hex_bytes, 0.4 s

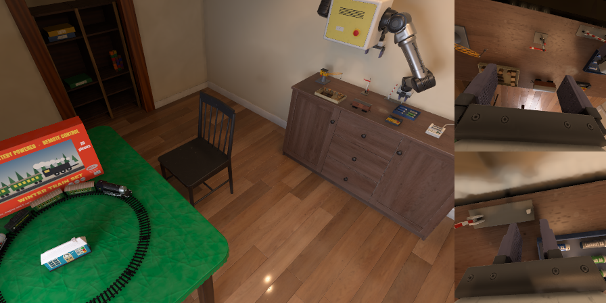R 1327 1038 1804, 30 91 28, 69 0 -72, 30. L 1107 788 2029, 0 100 0, 68 0 -73, 94. Base. Camera 1151, 0 66 75, 100 0 0

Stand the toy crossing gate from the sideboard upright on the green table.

8937FD9DF800800800ADA800800800800800800000800800800
